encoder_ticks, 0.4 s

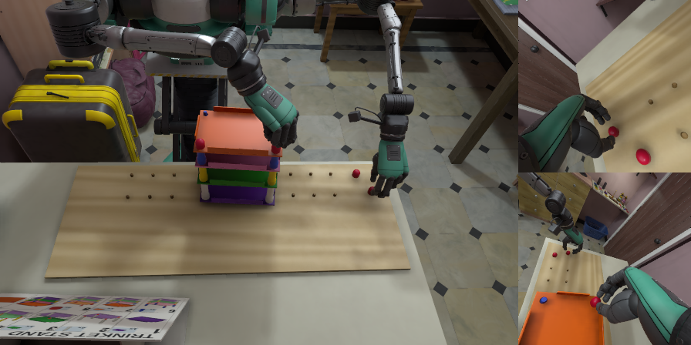R joints 113 -4 -87 71 -87 61 -164, 480 233 262, 0 0 -100, 48 88 0, 6, tips 15 36 124, 24 57 126, 7 56 126, -10 40 66, -22 39 60. L joints 57 102 -70 102 92 -31 3, 445 520 47, -1 0 -100, -100 0 1, 28, tips 15 -25 124, 24 -68 125, 7 -68 126, -10 -40 66, -21 -40 59. Torso joints 220. Camera 1029 158 862, -60 5 -80, 2 100 5
3337,2005,1062,2850,1061,2745,179,6,15,36,124,24,57,126,7,56,126,-10,40,66,-22,39,60,2692,3204,1256,3211,3094,1693,2078,28,15,-25,124,24,-68,125,7,-68,126,-10,-40,66,-21,-40,59,220

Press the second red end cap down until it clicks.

3330,2004,1056,2851,1055,2737,181,5,15,37,125,23,56,125,7,56,125,-10,41,65,-21,39,60,2692,3204,1256,3211,3093,1693,2079,28,15,-25,125,24,-68,125,7,-68,126,-10,-40,66,-21,-40,59,220
